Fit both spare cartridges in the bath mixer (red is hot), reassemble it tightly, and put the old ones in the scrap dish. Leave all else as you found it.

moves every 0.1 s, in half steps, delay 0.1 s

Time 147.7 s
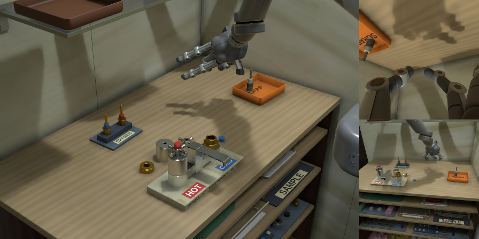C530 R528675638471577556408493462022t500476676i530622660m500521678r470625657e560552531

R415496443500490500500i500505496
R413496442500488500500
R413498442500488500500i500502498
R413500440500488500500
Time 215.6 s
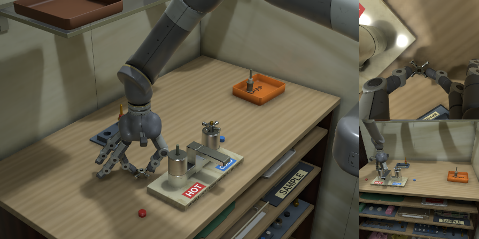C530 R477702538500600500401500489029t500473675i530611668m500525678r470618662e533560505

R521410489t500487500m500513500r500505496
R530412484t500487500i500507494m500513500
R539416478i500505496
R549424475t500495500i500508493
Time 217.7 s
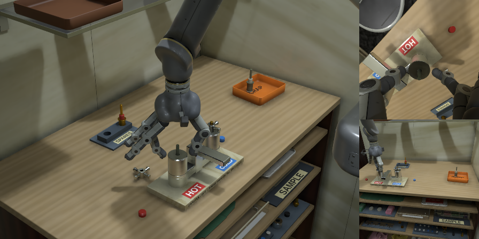C530 R501682525500600500401500488057t500459675i530625657m500539678r470624658e546529499

R500512500t500504500m500496500
R500506500m500495500
Rt500504500
Rt500504500m500495500
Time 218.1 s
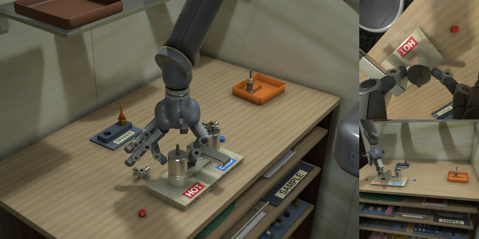C530 R501686525500600500401500488052t500461676i530625657m500536678r470624658e544532500

Rt500500501m500499500
Rt500513497i500497503m500480494r500498501
Rt500526492i500493506m500461485r500495504
R500498500t500533488i500493506m500454479r500492507
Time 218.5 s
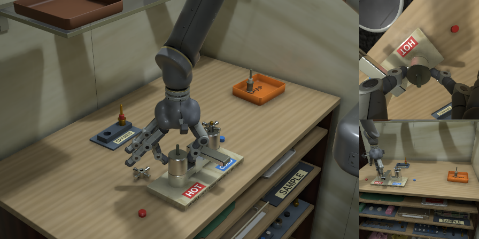C530 R501686525500600500401500488046t500464676i530624658m500533677r470621660e544532500

R500482500t500529490i500492506m500458482r500493505
R500462500t500527491i500492506m500460484r500494504
R500434500t500525492i500492506m500463486r500495504
R502414500t500523493i500492505m500466488r500492505
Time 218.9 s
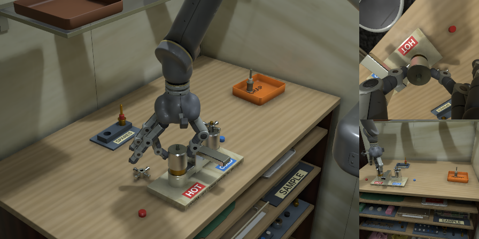C530 R501681525500600500401500488044t500465675i530613666m500532677r470611668e546529499

R500414500t500522493i500492505m500467488
R499426504t500521494i500493504m500468489
R489456524i500492504m500469489r500496502
R478486546m500470490r500495502
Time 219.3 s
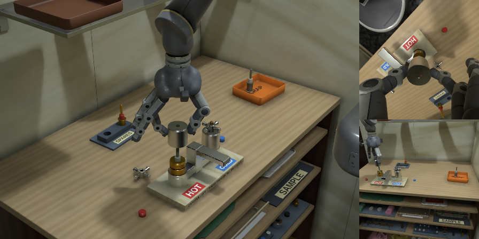C530 R501663526500600500401500488044t500465675i530604672m500532677r470604672e553517494

R471522565t500520494i500494503r500495502
R466550576i500494503r500495502
R466570574r500495502
R469578567
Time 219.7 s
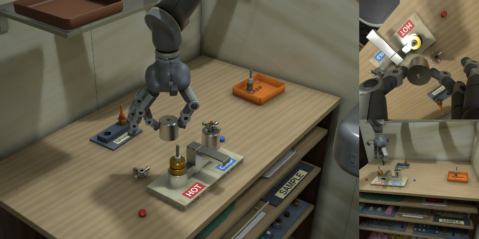C530 R493672542501600499401501488044t500465675i530596676m500532677r470597675e548530504

R472582559
R477584550
R483578539
R488570526
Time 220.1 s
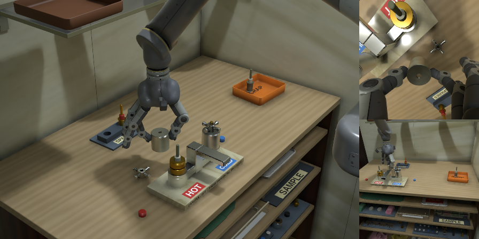C530 R488688552501600499401501488044t500465675i530595676m500532677r470595676e543545511

R492558515
R497546508
R499530504
R500518502t500515496m500478493
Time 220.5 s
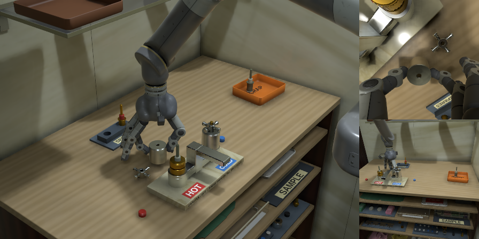C530 R487699555501600499401501488044t500465675i530595676m500532678r470595676e540557515

R500508500t500505499m500492498
Rt500499500m500501500
Rt500498500m500502500
Rt500497500m500502500
